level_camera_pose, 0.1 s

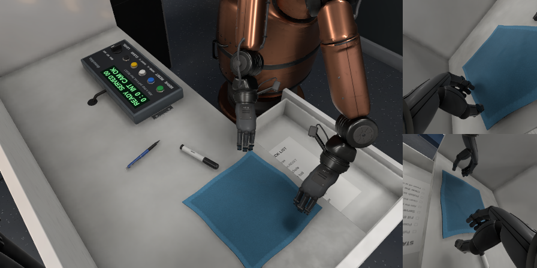R 95 732 578, 0 100 -2, -9 -2 -100, 41, tips 13 13 104, 18 66 105, 3 66 105, -10 67 102. L 221 742 394, -2 100 -1, 70 2 71, 34, tips 13 -16 104, 18 -63 106, 3 -62 106, -10 -63 102. Camera 1542, -4 77 64, 100 5 0
R524683394500600498491498400041t500500500i500500500m500500500r500500500 L555685348498600499570502571034t500500500i500500500m500500500r500500500

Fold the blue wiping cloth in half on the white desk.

R527687389500600498491498400041 L561687347498600499570502571034m500499500
